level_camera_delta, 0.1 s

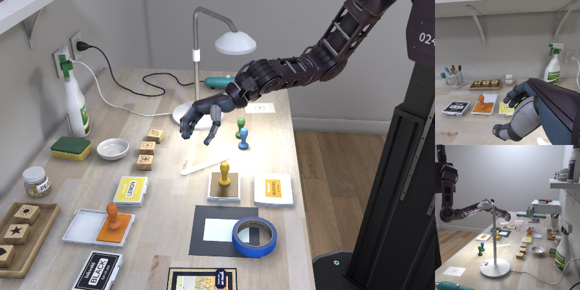R -46 487 741, -32 71 -62, -93 -10 36, 40, tips 12 13 105, 18 65 105, 3 66 105, -11 66 103, -23 67 92. Camera 672, 0 57 82, 100 0 0

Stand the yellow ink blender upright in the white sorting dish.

R540492539493501502501t500500500i500500500m500501500l500499500
